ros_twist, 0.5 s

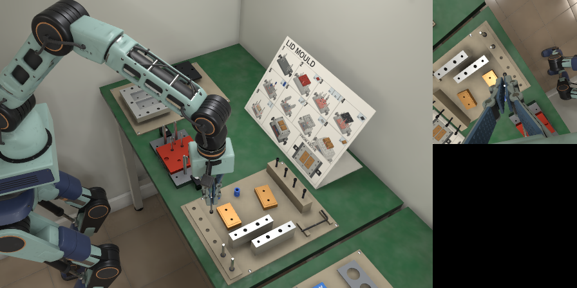R 471 -357 176, 0 0 -100, -99 16 0, 3. Base. Camera 267 -964 1059, 23 64 -73, 95 -32 1

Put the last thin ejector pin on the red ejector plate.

twist: {linear: {x: -0.014, y: 0.231, z: 0.005}, angular: {x: 0.00, y: 0.00, z: 0.00}}
gripper: {position: 0.000}
cmd_vel: {linear: {x: 0.000, y: 0.000}, angular: {z: 0.000}}
